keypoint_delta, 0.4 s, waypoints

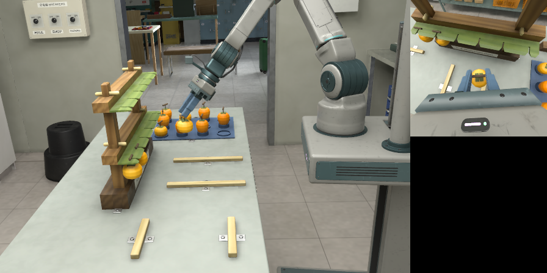R -88 398 1260, -62 76 -18, -28 0 96, 31. Base. Camera 581, -2 36 93, 100 5 0

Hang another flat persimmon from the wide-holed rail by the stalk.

R427518390482501542508501537 B500500500
